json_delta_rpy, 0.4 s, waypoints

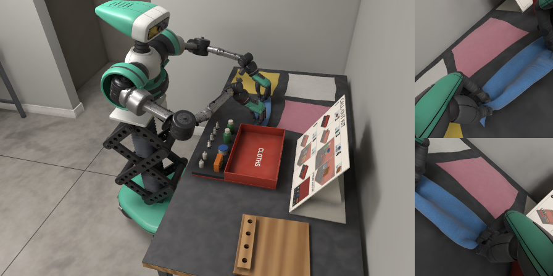R 566 59 24, 0 8 -100, 99 16 1, 1, tips 16 39 126, 22 54 127, 4 55 126, -13 51 122, -29 53 110. L 565 247 25, 0 -9 -100, -98 19 -2, 0, tips 16 -39 126, 23 -53 126, 4 -54 127, -13 -47 122, -28 -49 109. Base. Camera 722 -1254 975, -23 74 -63, 96 26 -5

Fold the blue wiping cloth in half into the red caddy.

{"right": {"position": {"x": 0.5, "y": 0.2, "z": 0.4}, "rotation": {"roll": 0.0, "pitch": 0.1, "yaw": 0.0}, "grip": 0.51, "thumb": {"thumb_x": -0.4, "thumb_y": -23.6, "thumb_z": -1.6}, "index": {"index_x": -1.3, "index_y": 24.8, "index_z": -1.1}, "middle": {"middle_x": -0.3, "middle_y": 23.2, "middle_z": -0.9}, "ring": {"ring_x": 1.2, "ring_y": 24.4, "ring_z": -0.8}, "little": {"little_x": 0.7, "little_y": 25.7, "little_z": -0.4}}, "left": {"position": {"x": 0.2, "y": 0.1, "z": -0.4}, "rotation": {"roll": 0.1, "pitch": 0.3, "yaw": 0.3}, "thumb": {"thumb_x": 2.6, "thumb_y": -33.6, "thumb_z": -15.6}, "index": {"index_x": -4.1, "index_y": 17.9, "index_z": -8.0}, "middle": {"middle_x": 0.9, "middle_y": 11.1, "middle_z": -5.1}, "ring": {"ring_x": 0.0, "ring_y": 0.1, "ring_z": 0.0}}, "base": {"forward": 0.0, "left": 0.4, "turn_left": 0.0}}
